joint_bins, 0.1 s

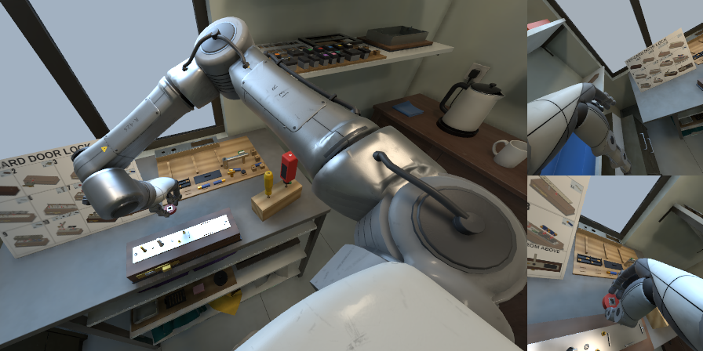R joints 99 29 -103 96 -109 88 -42, 576 -57 150, 2 -2 -100, 67 -74 2, 25, tips 15 30 134, 26 71 135, 7 70 135, -11 47 60. L joints -16 86 59 129 95 -95 32, 405 514 466, 0 0 -100, -100 0 0, 104, tips 9 10 133, 25 -112 135, 7 -113 135, -11 -113 131. Torso joints 723. Base. Head -39 46. Camera 117 -48 663, 54 -44 -72, -63 -78 0

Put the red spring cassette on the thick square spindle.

128 119 130 126 131 132 134 24 128 128 128 128 128 128 128 128 128 128 128 128 128 128 128 128 128 128 128 255 128 128 128 128 128 128 128 128 128 128 128 128 128 128 128 128 128 128
